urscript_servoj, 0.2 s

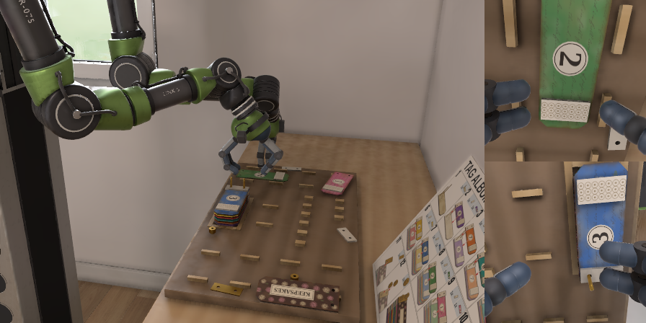R joints -49 9 90 -30 -72 -129, 441 109 131, 0 0 -100, -100 -1 0, 50, tips 0 -34 131, 12 33 132, -12 33 133. L joints 8 -2 90 -41 -82 -96, 448 351 61, 1 2 -100, 2 100 2, 51, tips 0 35 131, 12 -33 133, -12 -33 132. Torso joints 783. Base. Camera 638 -930 583, -19 91 -37, 98 21 1
servoj([-0.8518, 0.1486, 1.5759, -0.5312, -1.2598, -2.2589]) # right
rq_move(153) # right
set_thumb([0.000, -0.034, 0.131]) # right
set_index([0.012, 0.033, 0.132]) # right
set_middle([-0.012, 0.033, 0.133]) # right
servoj([0.1469, -0.0307, 1.5789, -0.7129, -1.4397, -1.6768]) # left
rq_move(152) # left
set_thumb([0.000, 0.035, 0.131]) # left
set_index([0.012, -0.033, 0.133]) # left
set_middle([-0.012, -0.033, 0.132]) # left
set_torso([0.783])
set_base([0.000, 0.000, 0.0000])

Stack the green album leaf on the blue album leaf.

set_thumb([0.000, -0.035, 0.131]) # right
set_middle([-0.012, 0.033, 0.132]) # right
servoj([0.1470, -0.0234, 1.5262, -0.7175, -1.4054, -1.6464]) # left
rq_move(153) # left
set_thumb([0.000, 0.035, 0.132]) # left
set_index([0.012, -0.034, 0.133]) # left
set_middle([-0.012, -0.033, 0.133]) # left
set_base([0.000, 0.000, 0.0002])
